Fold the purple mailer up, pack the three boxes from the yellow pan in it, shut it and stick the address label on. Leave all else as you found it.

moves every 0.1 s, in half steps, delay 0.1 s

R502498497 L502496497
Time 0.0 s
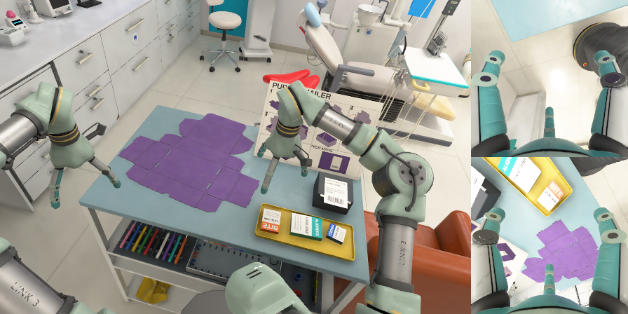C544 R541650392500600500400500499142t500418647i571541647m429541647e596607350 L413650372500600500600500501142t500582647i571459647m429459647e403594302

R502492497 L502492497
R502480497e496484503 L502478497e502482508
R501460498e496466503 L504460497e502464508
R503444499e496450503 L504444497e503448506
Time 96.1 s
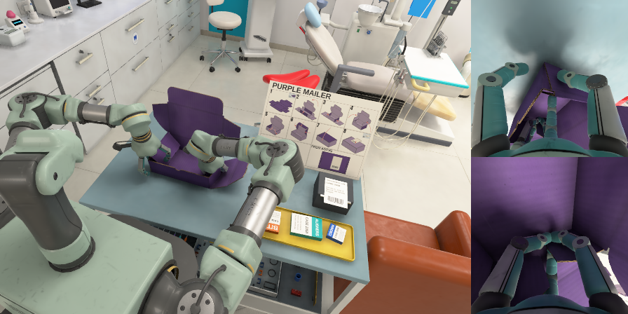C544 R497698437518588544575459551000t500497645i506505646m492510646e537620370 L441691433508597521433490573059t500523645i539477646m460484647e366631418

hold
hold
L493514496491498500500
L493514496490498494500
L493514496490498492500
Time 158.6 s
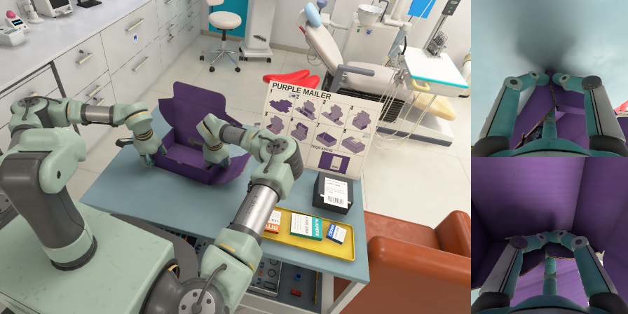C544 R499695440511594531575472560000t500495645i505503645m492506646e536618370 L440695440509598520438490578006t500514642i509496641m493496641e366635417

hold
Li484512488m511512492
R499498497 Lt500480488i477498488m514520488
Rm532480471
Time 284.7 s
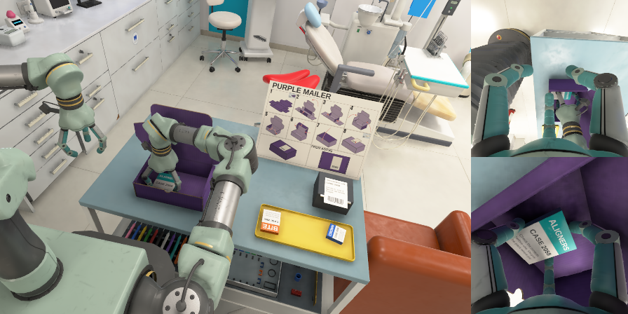C544 R454698417501600500593499536078t500448646i536522646m458523646e511624377 L401654409500600500468500595060t500538647i533481647m467481647e338594378

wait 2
R502498497t500505500i498499500m506493499
Rt500501500i499500500m501499500
Rt500499500i501501500m499501500
R502496497500502500500t500497500i503502500m498501500
R502488497t500496500i504502500m497501500
R502474497t500495500i508504500m495502500
R501448498t500497500i509505500
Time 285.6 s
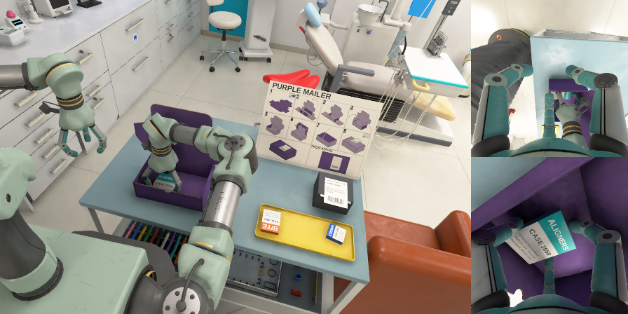C544 R454697417501600500594499535086t500444646i539523646m455525647e511623377 L401654409500600500468500595060t500538647i533481647m467481647e338595378

R501422498t500501500i509505500m498502500
R501398498t500503500i507504500
R500394496
R500424496i503501500
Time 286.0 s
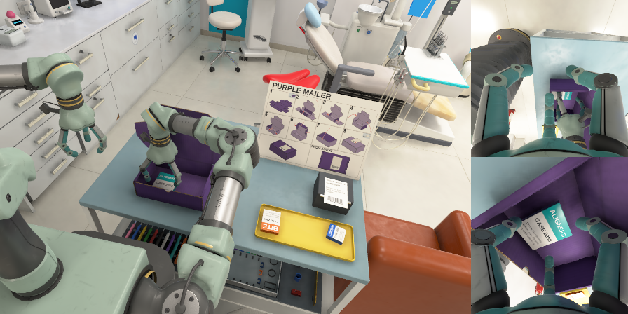C544 R454683417501600500594499535096t500444646i549529646m453527647e511613375 L401654409500600500468500595060t500538647i533481647m467481647e338594378

Ri500499500
R501492498i498499500
hold
Ri498499500
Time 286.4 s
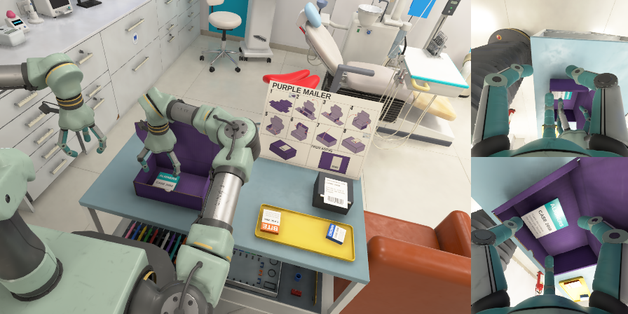C544 R454676417501600500594499535095t500445646i549528646m453527647e510610375 L401654409500600500468500595060t500538647i533481647m467481647e338595378

R508494493t500504500i496498500m504498500
R539480483i495497500m505498500
R577466469t500504500i495497500
R605466460502502501500t500501500i498499500m501499500
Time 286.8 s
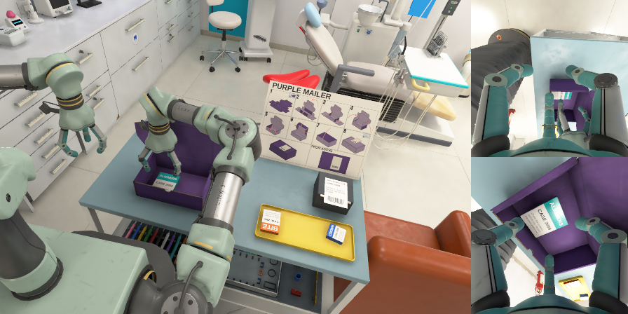C544 R458675416501600500594499535087t500448646i545526646m456525647e516608372 L401654409500600500468500595060t500538647i533481647m467481647e338595378

R617478455t500505500i494496500m506496500
R619492454500504500500t500502500i498499500m501499500
R618496456t500504500i495497500m505497500
R617498455498504499500t500499500i501501500m499501500
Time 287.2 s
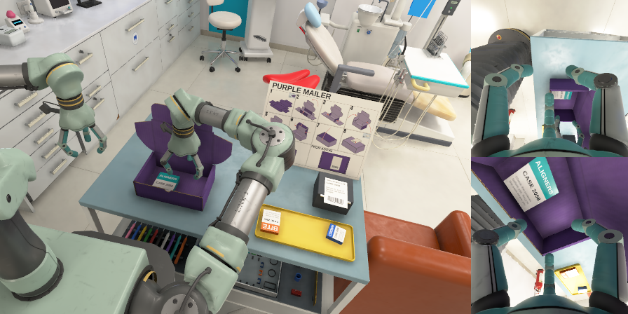C544 R479671408500600501594499534079t500452646i541524646m459523647e536606362 L402653409500600500468500595060t500538647i533481647m467481647e338595378

R616498457498504499500t500499500e588512432
R617498455500504500500t500499500
R617498455500504500500
R617496455500504500500
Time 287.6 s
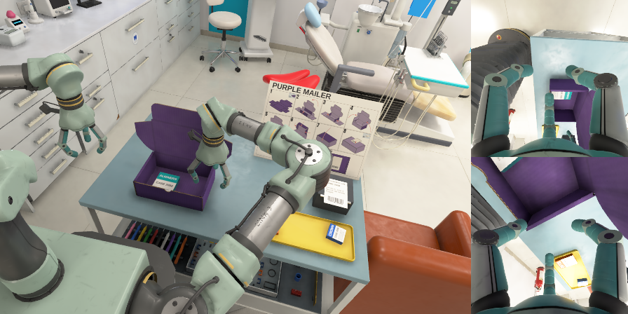C544 R500672400500600501595500532080t500451646i542524646m459524647e552608349 L401654409500600500468500595060t500538647i533481647m467481647e338595378

R617496455
R617500455498504499500
R616500457
R614510456500504500500
